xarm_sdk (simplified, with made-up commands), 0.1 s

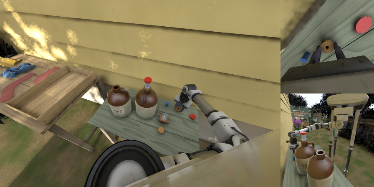R 546 -443 34, -1 0 -100, -91 -42 0, 41. Camera 245 -23 687, 63 -19 -75, -29 -96 0
arm.set_servo_cartesian([546.2, -443.0, 34.0, 179.8, 0.3, -64.9])
arm.set_gripper_position(317)

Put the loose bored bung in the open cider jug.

arm.set_servo_cartesian([546.8, -442.6, 49.5, 179.9, 0.2, -64.9])
arm.set_gripper_position(289)
